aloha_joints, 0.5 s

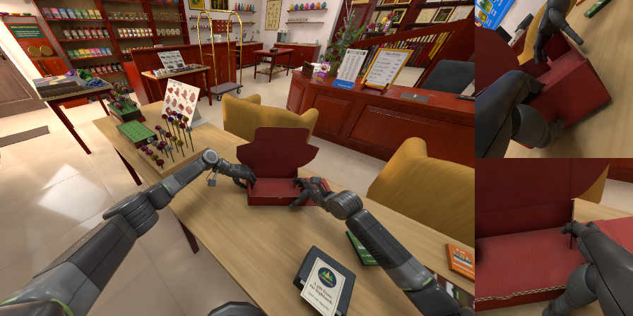R joints 18 42 -23 106 39 -52 67, 518 -212 845, 19 63 -75, 93 -36 -7, 96, tips 0 -1 123, 26 129 108, 2 137 106, -13 131 104, -31 125 83. L joints 62 13 -62 50 108 -59 -76, 565 -29 840, 4 -33 -94, -1 94 -33, 6, tips 16 -38 122, 21 -59 124, 4 -60 124, -12 -60 121, -27 -64 109. Torso joints 298. Base. Head 2 38. Camera 97 1 1399, 77 2 -64, 3 -100 0
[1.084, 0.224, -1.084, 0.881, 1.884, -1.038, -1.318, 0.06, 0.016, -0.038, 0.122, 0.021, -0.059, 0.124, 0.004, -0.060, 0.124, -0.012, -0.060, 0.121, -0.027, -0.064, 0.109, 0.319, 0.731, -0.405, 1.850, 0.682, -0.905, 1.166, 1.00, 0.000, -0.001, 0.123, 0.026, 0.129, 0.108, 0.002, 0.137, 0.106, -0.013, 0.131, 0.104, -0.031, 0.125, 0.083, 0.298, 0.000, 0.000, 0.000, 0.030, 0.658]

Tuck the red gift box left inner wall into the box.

[1.065, 0.337, -1.206, 1.215, 1.581, -0.788, -1.190, 0.00, 0.013, -0.045, 0.121, 0.020, -0.054, 0.123, 0.004, -0.059, 0.123, -0.012, -0.058, 0.120, -0.028, -0.062, 0.109, 0.321, 0.730, -0.408, 1.843, 0.692, -0.906, 1.163, 1.00, 0.000, -0.004, 0.122, 0.026, 0.131, 0.106, 0.002, 0.137, 0.105, -0.013, 0.131, 0.104, -0.031, 0.125, 0.084, 0.298, 0.000, 0.000, 0.000, 0.030, 0.658]
